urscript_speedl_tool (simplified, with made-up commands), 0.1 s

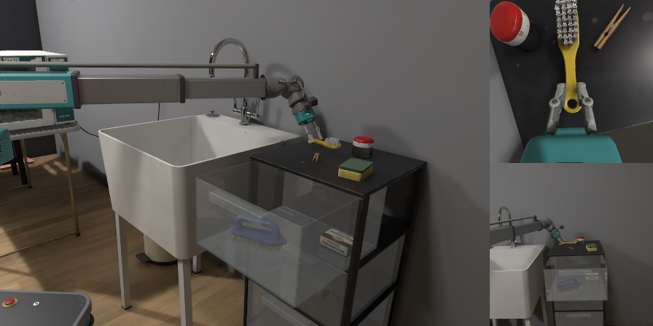R 245 317 1177, 42 79 -45, -89 25 -39, 16. Camera 1231, 1 33 94, 100 -3 0

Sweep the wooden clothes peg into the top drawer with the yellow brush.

speedl(in_tool([-0.020, 0.028, 0.029, -0.03, -0.39, 0.01]), a=5)
rq_move(255)
